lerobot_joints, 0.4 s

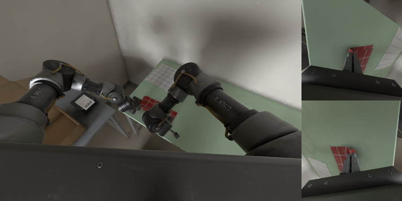R joints 76 -16 -137 108 -84 -36 167, 380 -97 826, 44 -25 -86, -75 43 -50, 3. L joints 74 24 -122 105 -28 -43 33, 496 106 827, 43 -25 -87, 76 -43 50, 3. Torso joints 833. Base. Head 3 58. Camera 119 4 1514, 53 3 -85, 5 -100 0
{"right_j1.pos": 76.0, "right_j2.pos": -15.9, "right_j3.pos": -137.0, "right_j4.pos": 107.6, "right_j5.pos": -84.3, "right_j6.pos": -36.4, "right_j7.pos": 167.1, "right_grip.pos": 2, "left_j1.pos": 74.1, "left_j2.pos": 23.8, "left_j3.pos": -122.2, "left_j4.pos": 104.8, "left_j5.pos": -28.3, "left_j6.pos": -43.3, "left_j7.pos": 33.1, "left_grip.pos": 2, "t1.pos": 832.6, "forward.pos": 0.0, "left.pos": 0.0, "turn_left.pos": 0.0, "pan.pos": 2.9, "tilt.pos": 58.0}

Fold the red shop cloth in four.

{"right_j1.pos": 76.2, "right_j2.pos": -16.3, "right_j3.pos": -136.9, "right_j4.pos": 107.9, "right_j5.pos": -84.5, "right_j6.pos": -36.0, "right_j7.pos": 167.7, "right_grip.pos": 0, "left_j1.pos": 74.7, "left_j2.pos": 23.8, "left_j3.pos": -123.1, "left_j4.pos": 105.4, "left_j5.pos": -27.9, "left_j6.pos": -43.4, "left_j7.pos": 33.6, "left_grip.pos": 0, "t1.pos": 832.5, "forward.pos": 0.0, "left.pos": 0.0, "turn_left.pos": 0.0, "pan.pos": 2.8, "tilt.pos": 58.0}
